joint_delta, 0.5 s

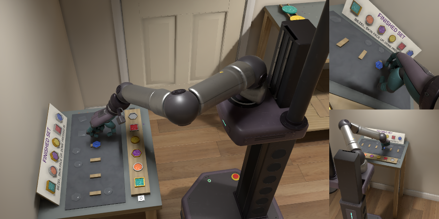R joints -36 79 -64 102 126 51 -84, 598 -56 881, 0 2 -100, 100 -3 0, 19, tips 17 23 107, 17 71 108, 6 43 75, -10 40 66, -22 39 59. Torso joints 767. Base. Camera 486 878 1917, -10 -71 -70, -99 15 -1

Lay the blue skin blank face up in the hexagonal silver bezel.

R504510510441480456542499t500500500i500500500m500500499r500500500l501500500 B500500500
